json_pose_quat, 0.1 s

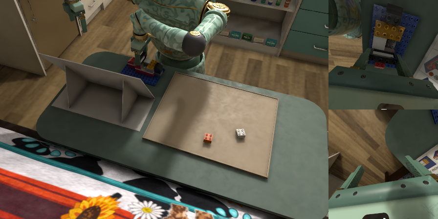R 455 -332 182, 0 0 -100, 35 94 0, 110. L 404 -13 75, 0 -1 -100, 99 11 0, 63. Base. Camera 1272 590 957, -56 -31 -77, -50 87 2
{"right": {"position": [0.455, -0.332, 0.182], "rotation": [0.001, 0.175, 0.985, 0.000], "gripper": 0.110}, "left": {"position": [0.404, -0.013, 0.075], "rotation": [0.004, 0.667, 0.745, -0.004], "gripper": 0.063}, "base": [0.000, 0.000, 0.000]}

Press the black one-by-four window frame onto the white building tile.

{"right": {"position": [0.455, -0.332, 0.183]}, "left": {"position": [0.403, -0.013, 0.074], "gripper": 0.053}}
